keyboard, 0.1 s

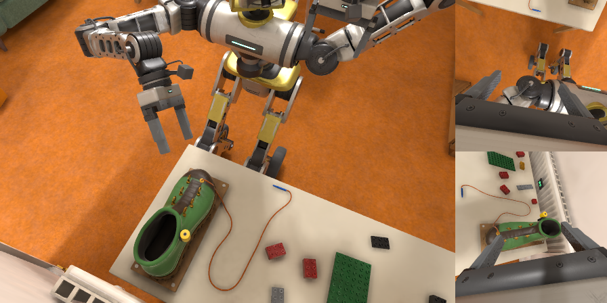R -97 571 375, 32 65 -69, -31 -62 -72, 110. L 259 467 587, 0 100 0, -90 0 43, 110. Base. Camera 862, 3 85 52, 100 -3 0

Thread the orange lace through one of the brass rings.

R> a4 f11 w12 i4 e1 l1
